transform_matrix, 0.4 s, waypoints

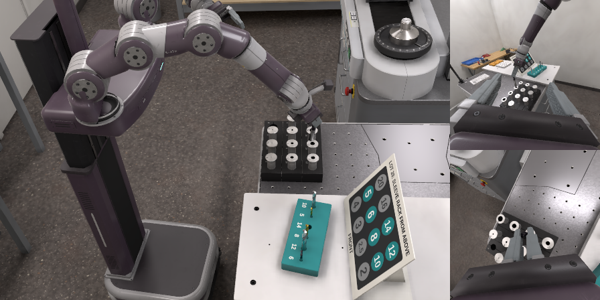R 621 21 149, 30 44 -84, 65 -75 -16, 13. L 330 223 311, 63 -77 -14, -76 -56 -33, 94. Camera 646 -1105 1124, -19 69 -70, 98 19 -8
right matrix: 0.699 0.647 0.304 0.621 0.499 -0.746 0.441 0.021 0.512 -0.157 -0.845 0.149; gripper: 0.013
left matrix: -0.175 -0.758 0.628 0.330 -0.309 -0.563 -0.767 0.223 0.935 -0.328 -0.135 0.311; gripper: 0.094

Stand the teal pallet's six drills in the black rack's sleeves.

right matrix: 0.699 0.647 0.305 0.625 0.498 -0.747 0.441 0.020 0.513 -0.156 -0.844 0.140; gripper: 0.000
left matrix: -0.170 -0.761 0.626 0.330 -0.314 -0.560 -0.767 0.222 0.934 -0.326 -0.144 0.311
